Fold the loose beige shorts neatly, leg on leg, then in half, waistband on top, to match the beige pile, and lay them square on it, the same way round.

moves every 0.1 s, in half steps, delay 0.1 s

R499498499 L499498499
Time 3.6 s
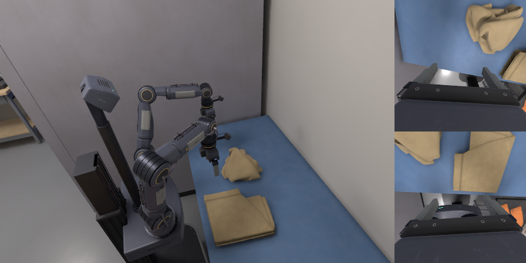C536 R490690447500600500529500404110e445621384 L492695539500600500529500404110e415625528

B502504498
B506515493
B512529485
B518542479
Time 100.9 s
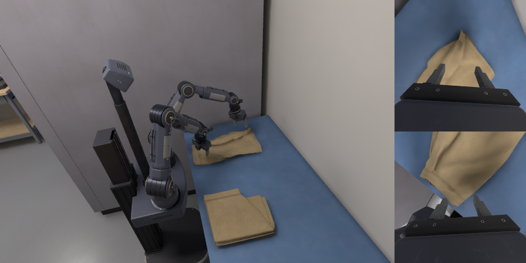C536 R476735525495596528581520445068e444623463 L543735581521598500580483442079e461642564

R531488457494466492505 L463504467496464510507
R531488460494466492500 L463506467496464510500
R531488460496466490505 L461508465496464510506
R532486461496466490500 L463510467496464510500
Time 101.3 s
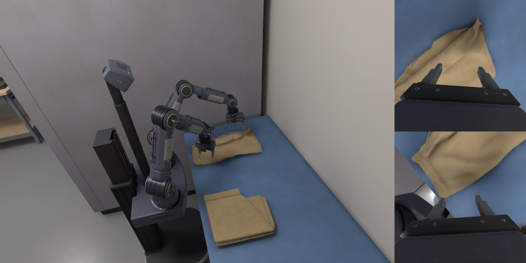C536 R481733517495597523592514464073e447623459 L536736576515599502592487462087e460639560

R533488463494466492505 L463512467497466509507
R536486466494464492500 L461514465497464509500
R535488467494464492505e511502489 L461516465496464510507
R534488468494466492500 L461518465496466510500
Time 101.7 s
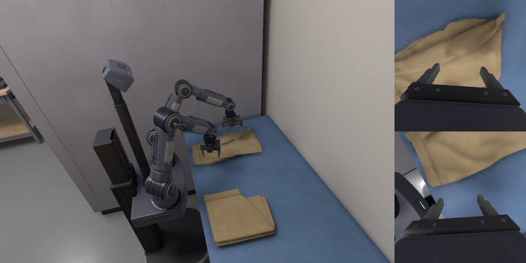C536 R489730509496598519599507488083e450623454 L528739569508600502599492488100e459637554

R534488471496466493500 L461520465496466510503
R529488478498472493500 L467516471497472509500
R521492484497480494500 L476510479499480504500
R508494491 L486504489499490501500
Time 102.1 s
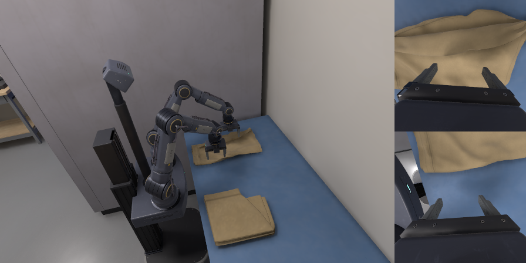C536 R496728504497599515599502512088e452623451 L521743562501600501599499512110e459636550

R501498496499498499503
hold
hold
hold
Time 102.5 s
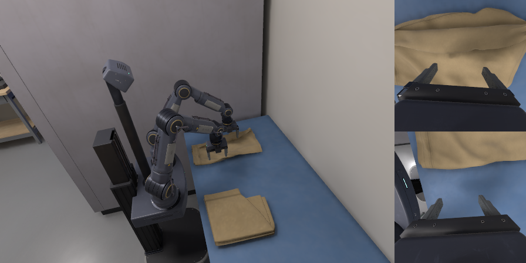C536 R497727503498599514599500516091e453623451 L519743561500600500599500516110e459635549

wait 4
R499498501
hold
hold
hold
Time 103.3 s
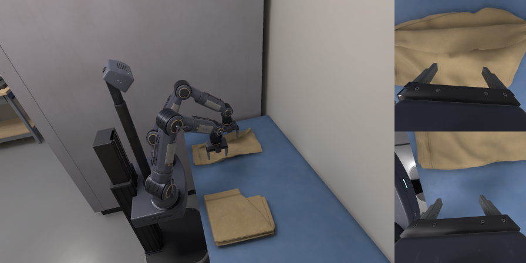C536 R497727503498599514599500516091e453623451 L519743561500600500599500516110e459635549

L499508496
L498518493
L498528493
L498532493
L500536494
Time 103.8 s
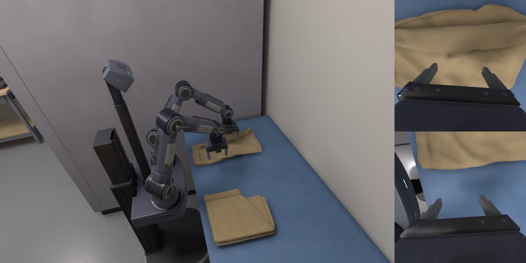C536 R497727503498599514599500516091e453623451 L520747560500600500599500516110e461637549

L499532499
L497530509
L495524517
L493514527
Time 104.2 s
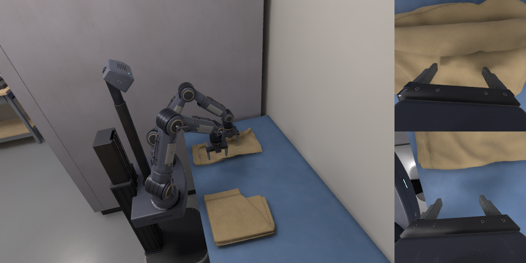C536 R497727503498599514599500516091e453623451 L519755561500600500599500516110e465641550

L492504531
L493498535
L492498537
L491498538
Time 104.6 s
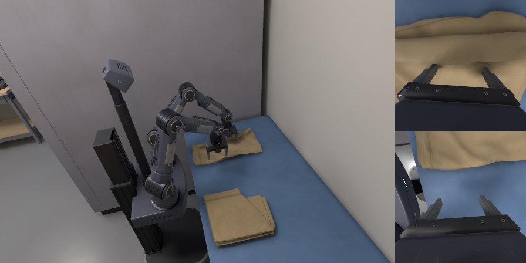C536 R497727503498599514599500516091e453623451 L518756567500600500599500516110e465641553

L491498538
L492496537
L492494537
L492494537
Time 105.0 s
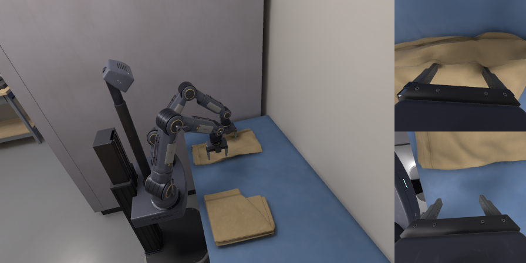C536 R497727503498599514599500516091e453623451 L517756575500600500599500516110e464642557

L492492537
L492492534
L492490534
L493486535
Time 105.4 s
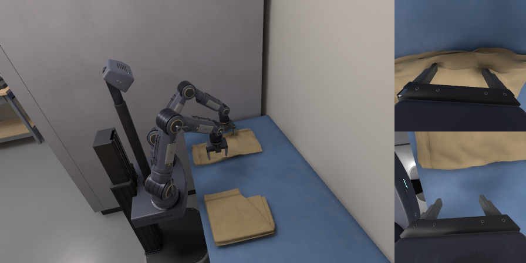C536 R497727503498599514599500516091e453623451 L516755583500600500599500516110e463642561

L492482534
L495478526
L496474516
L499468504
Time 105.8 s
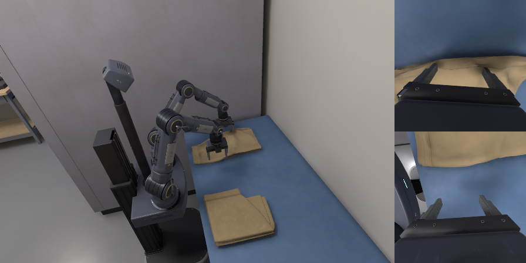C536 R497727503498599513599500516091e453623451 L515752590500600500599500516110e461642564

L499464496
L500466492
L500474492
L498486493
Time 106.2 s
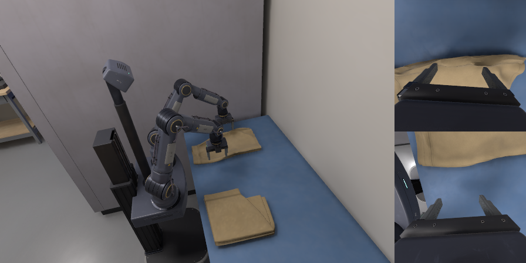C536 R497727503498599513599500516091e453623451 L515745590500600500599500516110e458639563

L499494496
hold
hold
R509500514
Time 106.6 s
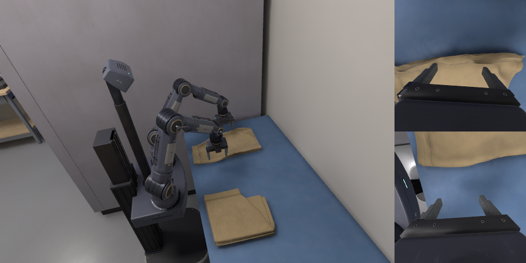C536 R497727503498599513599500516091e453623451 L515743589500600500599500516110e457638563

R523502531503500500500
R540508550
R552514562503500500500
R553520569
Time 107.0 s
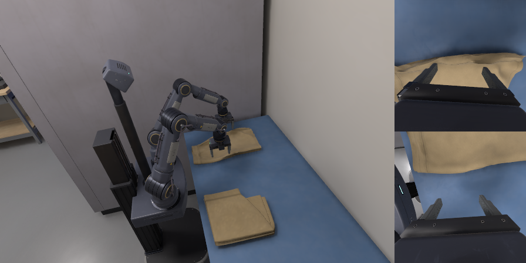C536 R504729511497599514599500516091e457626456 L515743589500600500599500516110e457638563

R552524564503500500500
R552528562
R552532559504500499500
R550540557e540558553
